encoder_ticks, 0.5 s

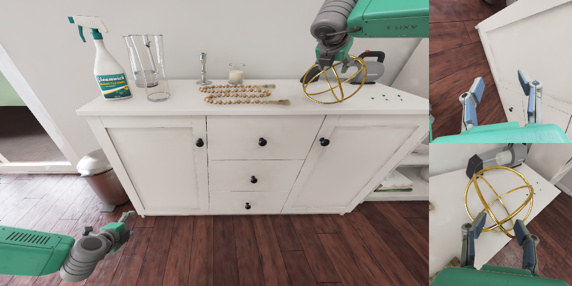R joints 127 30 59 76 68 84 -93, 702 -398 792, 56 -60 -58, -73 -69 0, 55. L joints 74 57 49 121 -11 61 26, 436 331 276, 73 -1 -68, 68 -1 73, 65. Torso joints 19. Base. Head 0 36. Camera 130 1 896, 81 0 -59, 0 -100 0
3494,2393,2714,2915,2824,2998,995,55,2891,2697,2600,3428,1925,2738,2345,65,19,0,0,2048,2048,2459

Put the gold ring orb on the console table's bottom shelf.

3494,2390,2714,2914,2825,2999,995,15,2891,2697,2600,3428,1925,2738,2345,65,19,0,0,2048,2048,2459
